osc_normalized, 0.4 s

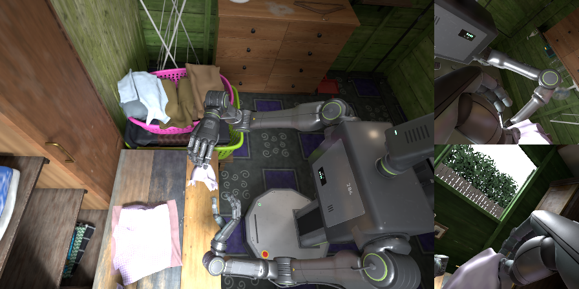R 599 -77 853, 18 68 -71, 19 68 71, 0, tips 18 51 146, 25 68 149, 5 68 149, -15 64 145, -33 66 130. L 521 -6 665, 35 -91 21, 92 29 -27, 40, tips 18 -27 148, 25 -85 149, 5 -84 149, -15 -85 145, -33 -87 130. Camera 624 276 1616, -8 -49 -87, -100 2 8

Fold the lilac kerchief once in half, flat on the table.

[0.000, 0.000, 0.000, 0.000, 0.000, 0.000, 1.00, 0.000, 0.000, 0.000, 0.000, 0.000, 0.000, 0.000, 0.000, 0.000, 0.000, 0.000, 0.000, 0.000, 0.000, 0.000, -0.015, -0.161, 0.019, 0.007, -0.005, -0.008, 0.29, 0.000, 0.000, 0.000, 0.000, 0.000, 0.000, 0.000, 0.000, 0.000, 0.000, 0.000, 0.000, 0.000, 0.000, 0.000]
